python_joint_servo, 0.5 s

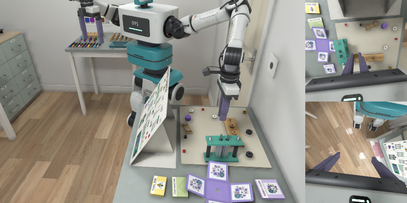R joints 128 34 -92 107 -54 99 -105, 354 -117 1167, 0 0 -100, 0 100 0, 128. L joints 7 116 -34 86 -59 69 -70, 311 631 974, 0 -1 -100, -77 -63 1, 18. Torso joints 379. Base. Camera 1054 912 1539, -63 -56 -55, -65 76 -3
right.servo_j([2.230, 0.593, -1.605, 1.863, -0.948, 1.724, -1.832])
right.gripper.move(0.128)
left.servo_j([0.117, 2.032, -0.589, 1.503, -1.035, 1.205, -1.223])
left.gripper.move(0.018)
torso.move(0.379)
base.move(0.000, 0.000, 0.000)

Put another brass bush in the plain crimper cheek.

left.servo_j([-0.347, 1.955, -0.068, 1.070, -1.035, 1.390, -1.378])
left.gripper.move(0.010)
